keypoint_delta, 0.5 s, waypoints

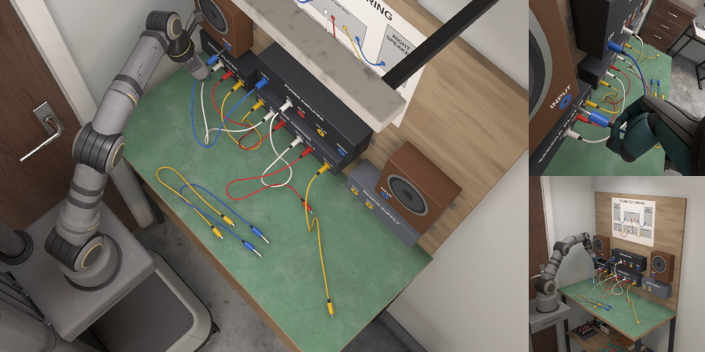R -155 1374 865, 1 87 49, 51 42 -75, 0, tips 15 34 89, 16 41 91, 5 38 52. Base. Camera 1593, 0 92 39, 100 0 0

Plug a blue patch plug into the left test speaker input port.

R509496509495502496495502496t502507496i502492494m500500500 B500500500
